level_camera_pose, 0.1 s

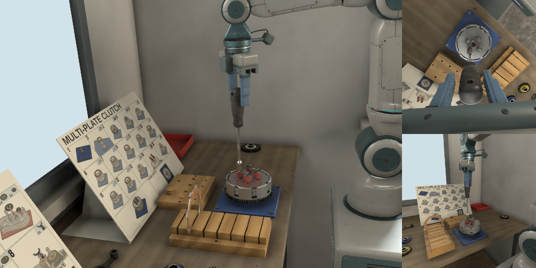R 82 290 1009, 1 100 -1, 46 -1 -89, 43. Base. Camera 1402, -2 35 94, 100 6 0
R521573502501600499546499411043 B500500500

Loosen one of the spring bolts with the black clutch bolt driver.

R521573502501600500546499411043
